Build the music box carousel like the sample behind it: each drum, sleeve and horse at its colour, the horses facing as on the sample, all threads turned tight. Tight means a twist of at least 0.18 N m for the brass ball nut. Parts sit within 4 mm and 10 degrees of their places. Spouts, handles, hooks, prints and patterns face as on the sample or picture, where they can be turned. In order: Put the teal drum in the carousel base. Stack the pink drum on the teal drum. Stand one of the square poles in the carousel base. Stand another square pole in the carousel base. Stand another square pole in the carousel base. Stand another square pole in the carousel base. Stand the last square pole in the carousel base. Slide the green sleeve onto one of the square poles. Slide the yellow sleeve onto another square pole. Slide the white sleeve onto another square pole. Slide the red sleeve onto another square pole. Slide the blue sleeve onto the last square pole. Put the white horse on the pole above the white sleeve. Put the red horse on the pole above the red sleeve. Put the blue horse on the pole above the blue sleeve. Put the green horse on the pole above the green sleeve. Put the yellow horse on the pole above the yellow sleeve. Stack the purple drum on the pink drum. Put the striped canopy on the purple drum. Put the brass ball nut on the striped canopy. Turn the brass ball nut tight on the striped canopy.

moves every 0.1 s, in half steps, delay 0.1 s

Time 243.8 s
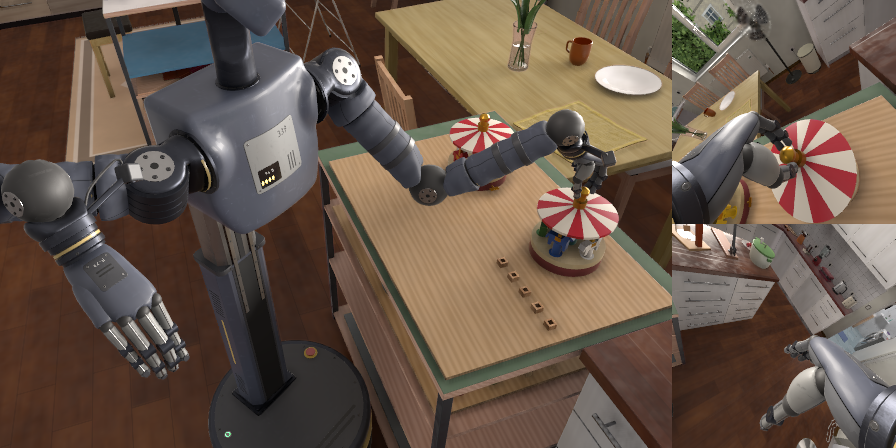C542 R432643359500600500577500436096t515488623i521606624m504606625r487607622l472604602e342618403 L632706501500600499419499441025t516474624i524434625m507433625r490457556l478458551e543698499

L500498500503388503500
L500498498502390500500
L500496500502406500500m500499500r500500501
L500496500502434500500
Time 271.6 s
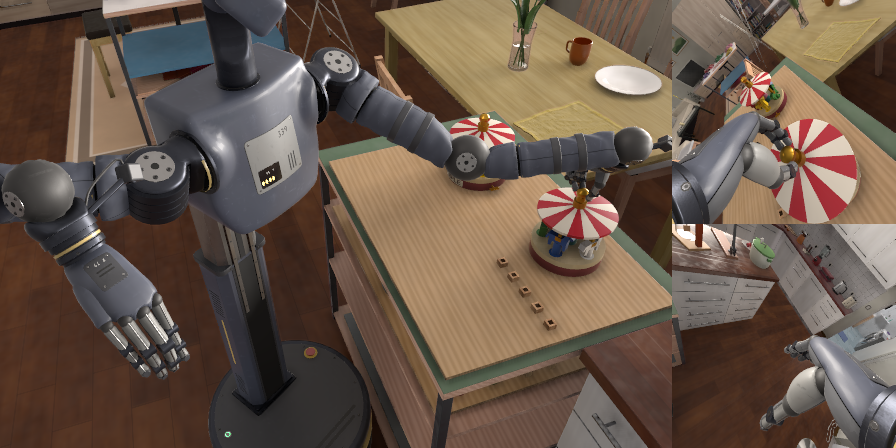C542 R432643359500600500577500436096t515488623i521606624m504606625r487607622l472604602e342618403 L632707501500600500523500403026t517474624i524433625m507432625r490458556l478458551e559670487

Lt499501500i500499500m500499500r500501502l501503503
Lr500501506l501502505
L500500500500504500500t498495500i500505500m500505500r500501509l501501508
L500500500500512500500t499490500i500510500m500510500r500501507
L500500500500526500500t500497500i499500500m499502499r500500503l500500503
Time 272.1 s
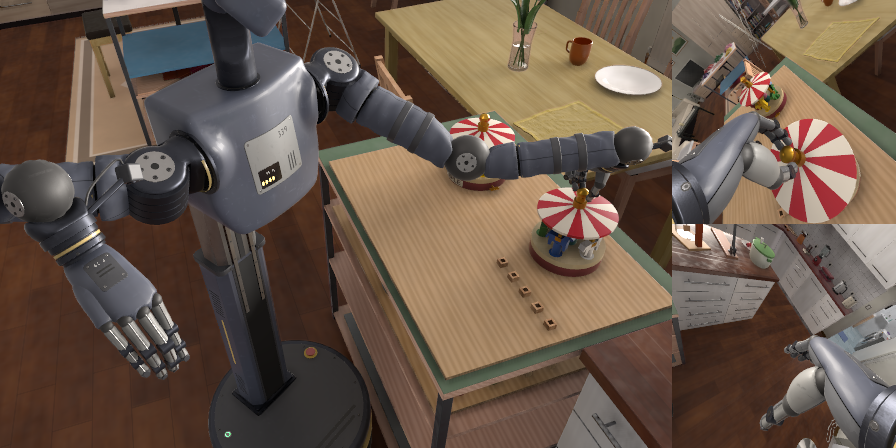C542 R432643359500600500577500436096t515488623i521606624m504606625r487607622l472604602e342618403 L632707501500600500522500402025t516473624i524434625m507433625r490459563l479461556e559671487

L500500500500546500500t500494498i499499499m499502498r500500497l500500498
L500502498500566500500r500500497l501500497
L500502500500586500500t499491498i499505499m500505499r500500497
L500500502500602500500r500500497l501499498
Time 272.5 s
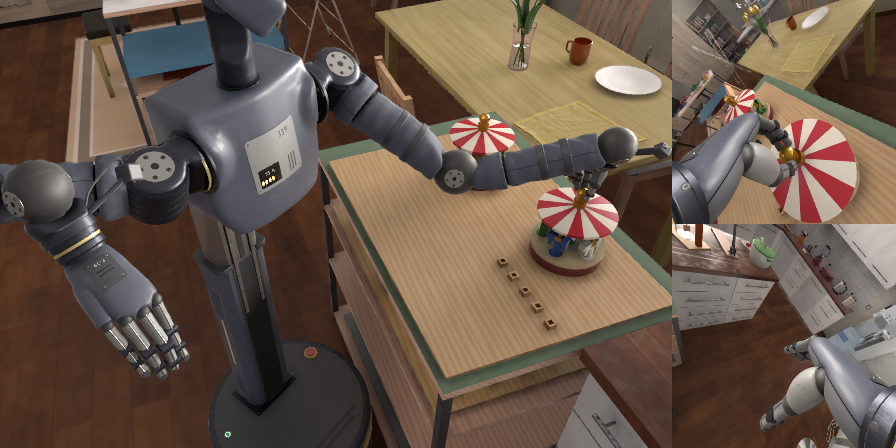C542 R432643359500600500577500436096t515488623i521606624m504606625r487607622l472604602e342618403 L632707501500600500489500401022t516471624i524434625m506434625r490460563l479461557e553681487

L500500502500606500500l500500498
L501502502500606500500i500503499r500500497l500500498
L501502502500608500500l500500498e477546566
L501502502500608500500r500499497l500499498
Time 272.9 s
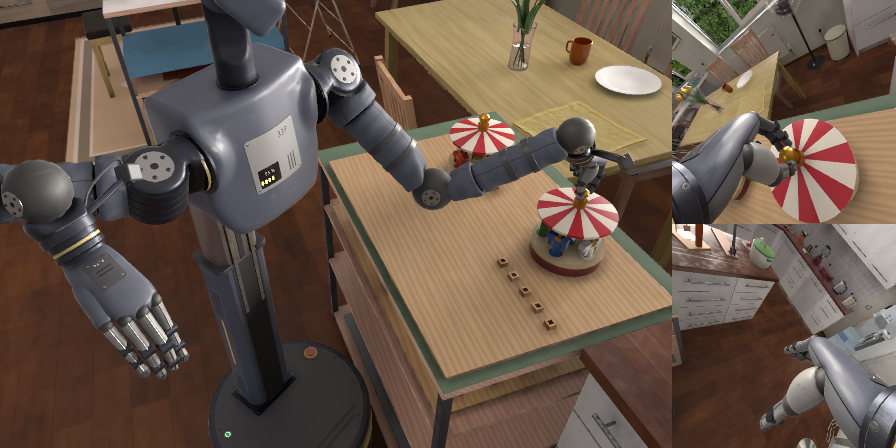C542 R432643359500600500577500436096t515488623i521606624m504606625r487607622l472604602e342618403 L632707501499600500422499438021t516471624i523436625m506435625r490460560l479460555e543697495

L501502502500608500500
L501502502498606500500
L502502500498606500500t498491498r500499499l500499498
L504502501498608500500e533474574
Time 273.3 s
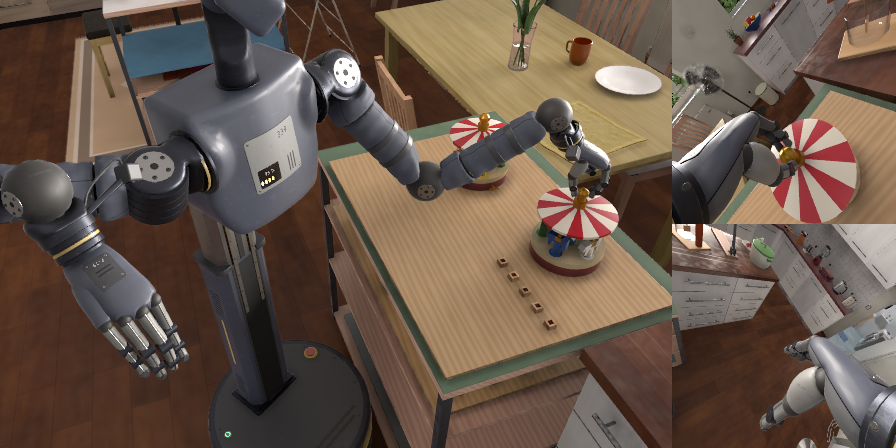C542 R432643359500600500577500436096t515488623i521606624m504606625r487607622l472604602e342618403 L632707501500600501401500514021t517472625i524436625m506436625r490459558l478459553e542701510

L503502503500608502500
L503500503500608502500t495491497r499499499
L505500503498606501500
L505500503498604501500
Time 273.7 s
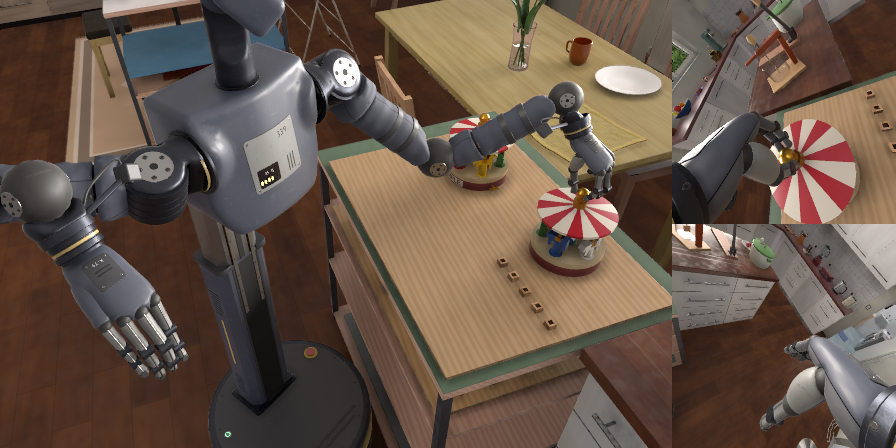C542 R432643359500600500577500436096t515488623i521606624m504606625r487607622l472604602e342618403 L632707500500600502442499582020t519472625i524437624m506436625r490458557l478459551e551693524

L506500501498600501500t494491497m501502499
L502500500498590501500
L500498500500554502500t497490498i499504500
L498498500500518502500t499491498i499505499m500501500
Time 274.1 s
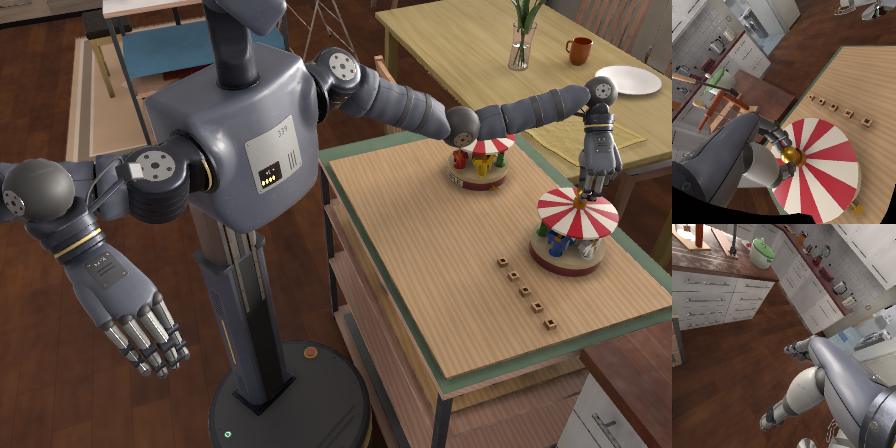C542 R432643359500600500577500436096t515488623i521606624m504606625r487607622l472604602e342618403 L633707501501600500512500599021t514472624i524435625m507437625r490457556l478459551e563674526

Lt501492499
Lt502491498
L498500500500498500500t502493498i500504499
L498498500500488500500t501498500i500501500m500501500
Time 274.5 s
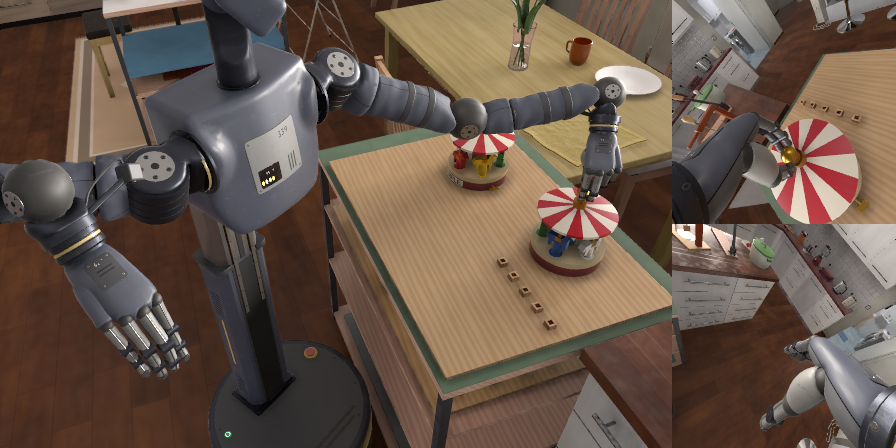C542 R432643359500600500577500436096t515488623i521606624m504606625r487607622l472604602e342618403 L632707501500600500520500598021t512472624i523435625m507437625r490457556l478459551e565671525

L498498500500474500500t500501500i500499500m500499500
L498500500500444500500t500502500i500498500m500498500
L498500500502418500500t500502500i500497500m500497500e450586502
L498500501500406500500i500498500
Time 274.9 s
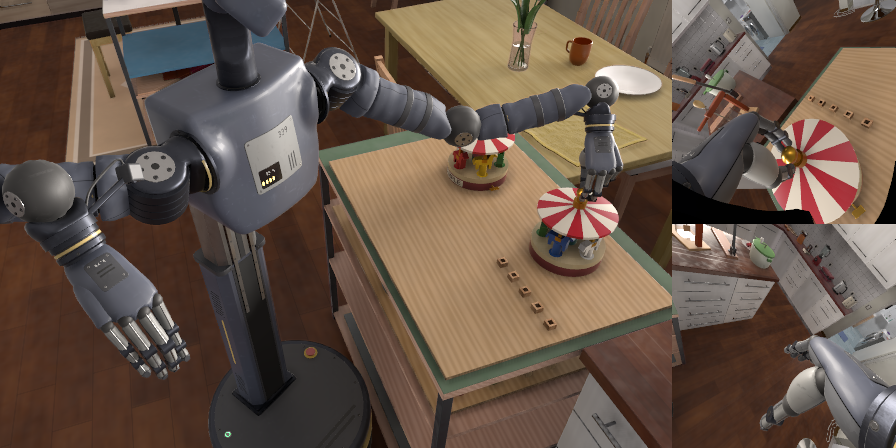C542 R432643359500600500577500436096t515488623i521606624m504606625r487607622l472604602e342618403 L632707501500600500489500599025t512475624i524434625m507435625r490457556l478459551e558684527

L500498500500404500500
L500498500500404500500t501500500m500499500e451560473
L500500498500404500500t502500500m500498500r500501504l500501501
L500500498500402500500t502500500l501502505
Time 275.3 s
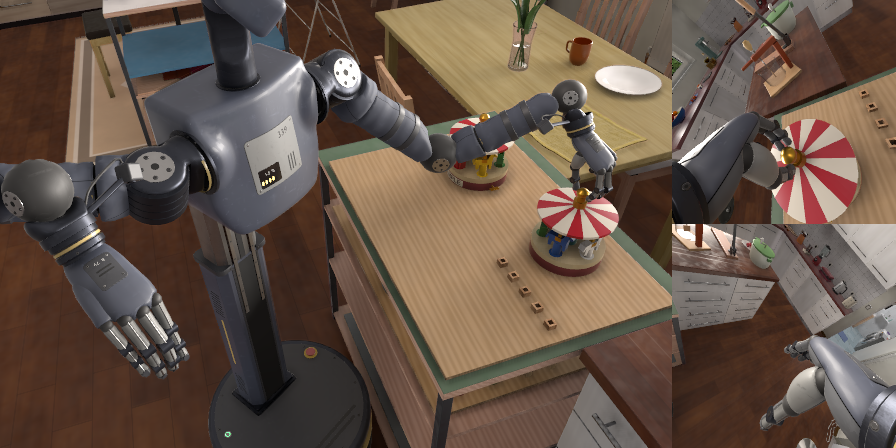C542 R432643359500600500577500436096t515488623i521606624m504606625r487607622l472604602e342618403 L632707501500600500426500567027t512475624i524432625m507433625r490458556l478459551e547698522

L500498500502406500500t502500500l500501504
L500498498502428500500r500500502
L500500498500452500500r500500502l500500502
L500500498500474500500
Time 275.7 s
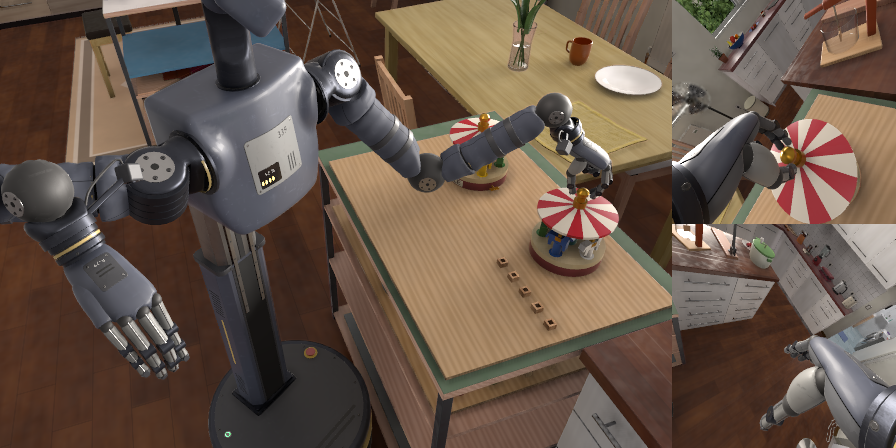C542 R432643359500600500577500436096t515488623i521606624m504606625r487607622l472604602e342618403 L632707501500600500401500517028t514475624i524432625m507432625r490458561l478460555e543701515

Lr500500502l501500502
Lr500500502
Lr500500502l501500502
L500500500502502500500t501496500i500504500m500505500r500501503l501501502
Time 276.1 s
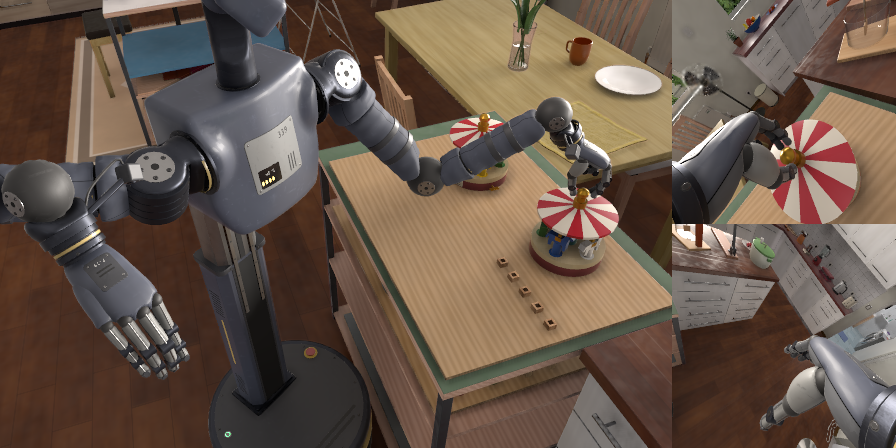C542 R432643359500600500577500436096t515488623i521606624m504606625r487607622l472604602e342618403 L632707501500600500400500505028t514475624i524432625m507432625r490458563l478460557e542702513

L500500500502510500500t501491500i500508500m500508500
L500500500500522500500t501495499i500501500m500502499r500501501
L500500500500540500500t501492498i499500499m499501498r500500497l500500498e506494518
L502502500500556500500l501500497
